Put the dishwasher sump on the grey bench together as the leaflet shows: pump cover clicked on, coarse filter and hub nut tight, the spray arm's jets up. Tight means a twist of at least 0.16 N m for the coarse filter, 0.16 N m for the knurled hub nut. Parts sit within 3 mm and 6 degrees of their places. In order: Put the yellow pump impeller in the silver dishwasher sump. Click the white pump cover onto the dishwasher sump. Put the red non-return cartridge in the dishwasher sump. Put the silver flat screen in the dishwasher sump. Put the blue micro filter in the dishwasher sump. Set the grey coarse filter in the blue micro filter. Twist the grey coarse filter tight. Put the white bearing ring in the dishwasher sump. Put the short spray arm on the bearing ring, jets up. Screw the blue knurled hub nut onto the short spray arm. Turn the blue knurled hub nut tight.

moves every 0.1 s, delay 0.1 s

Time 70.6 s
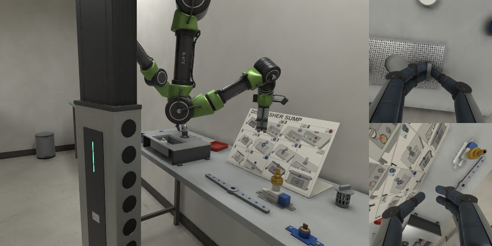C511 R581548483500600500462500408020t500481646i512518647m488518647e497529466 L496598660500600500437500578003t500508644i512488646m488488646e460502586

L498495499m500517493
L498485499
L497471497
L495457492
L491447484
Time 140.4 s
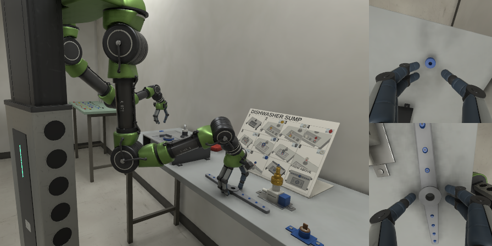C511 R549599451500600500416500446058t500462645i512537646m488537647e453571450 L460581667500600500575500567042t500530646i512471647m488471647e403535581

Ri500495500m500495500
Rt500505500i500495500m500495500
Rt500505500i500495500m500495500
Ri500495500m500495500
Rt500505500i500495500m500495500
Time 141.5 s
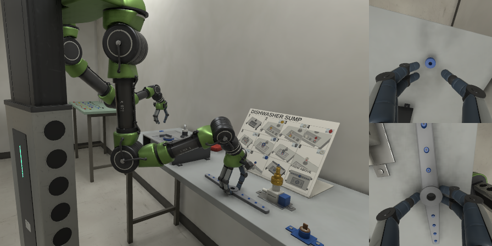C511 R549599451500600500416500446035t500473645i512525646m488525647e453571450 L460581667500600500575500567042t500530646i512471647m488471647e403535581

R500482499500499500500i500483495m500482495
R504466495493494497500
R510451486482484492500i500482495
R516444482471473488500
R519444482464464486500
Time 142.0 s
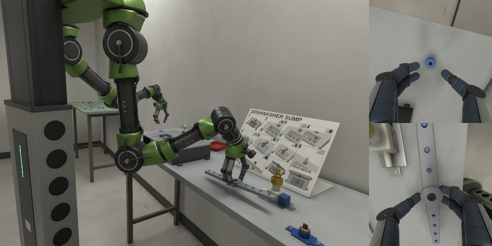C511 R551588448506599489421498438034t500474645i512525646m488525647e456571449 L460580667500600500575500567042t500530646i512471647m488471647e403535581

R520448488460458486500
R519452496459454487500
R518455507460452488500
R518459516461451489500
R517462526462450490500
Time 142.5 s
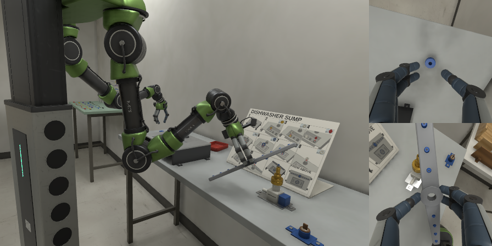C511 R561566446548574453472463412034t500474645i512525646m488525647e462570451 L460580667500600500575500567042t500530646i512471647m488471647e403535581

R516466535463449490500
R514468544464448490500
R511471551465447490500
R507474558465446490500
R504476563466446490500
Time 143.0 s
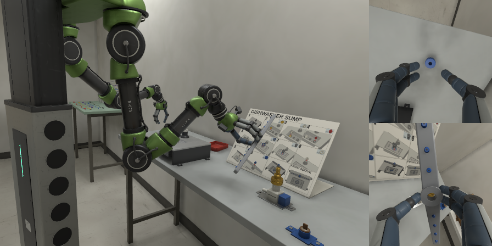C511 R567553461583546469517426435034t500474645i512525646m488525647e460571452 L460581667500600500575500567042t500530646i512471647m488471647e403535581

R499479568467446489500
R494481571467446488500
R488483573468445487500
R483485574468445487500
R478488572468445486500
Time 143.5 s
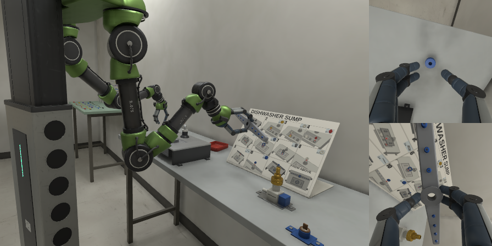C511 R565544494592527528528404503034t500474645i512525646m488525647e460571453 L460581667500600500575500567042t500530646i512471647m488471647e403535581

R474490571468446485500
R470493568468446484500
R467494565469446483500
R464496560469447482500
R463497555469447480500
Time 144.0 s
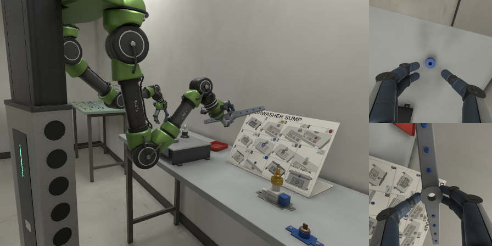C511 R553542523558533575483416551034t500474645i512525646m488525647e466570458 L460581667500600500575500567042t500530646i512471647m488471647e403535581

R463498551468448479500
R465498547468448478500
R467498543467449478500
R468499541467449477500
R469498539467449477500
